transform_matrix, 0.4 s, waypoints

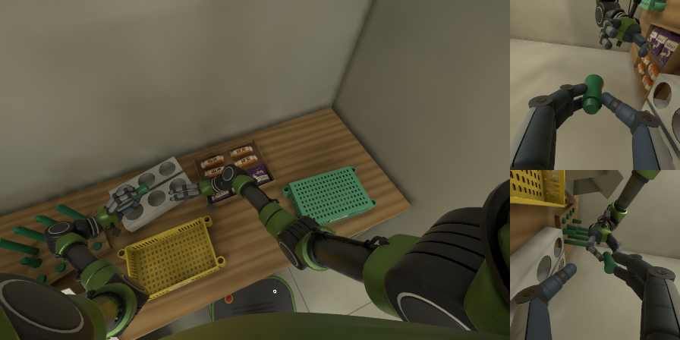R 482 230 190, -17 99 1, -25 -5 97, 53, tips 0 -36 145, 12 34 147, -12 34 147. L 491 359 229, 55 -81 18, 8 -16 -98, 18, tips 0 16 145, 12 -19 146, -12 -19 146. Base. Camera 101 -7 973, 50 -7 -86, -14 -99 0
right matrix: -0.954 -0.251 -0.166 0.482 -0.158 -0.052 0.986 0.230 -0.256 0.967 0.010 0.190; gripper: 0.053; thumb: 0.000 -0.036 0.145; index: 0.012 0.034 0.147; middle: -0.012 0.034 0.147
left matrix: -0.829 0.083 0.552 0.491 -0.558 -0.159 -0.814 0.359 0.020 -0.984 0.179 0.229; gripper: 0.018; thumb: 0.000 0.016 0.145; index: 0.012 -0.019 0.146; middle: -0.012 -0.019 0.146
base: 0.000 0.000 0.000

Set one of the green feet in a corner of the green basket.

right matrix: -0.954 -0.251 -0.166 0.482 -0.158 -0.052 0.986 0.231 -0.256 0.967 0.010 0.190; index: 0.012 0.035 0.147; middle: -0.012 0.035 0.147
left matrix: -0.916 0.233 0.326 0.466 -0.326 0.042 -0.945 0.320 -0.233 -0.972 0.037 0.190; gripper: 0.003; thumb: 0.000 -0.003 0.136; index: 0.012 -0.001 0.139; middle: -0.012 0.000 0.139
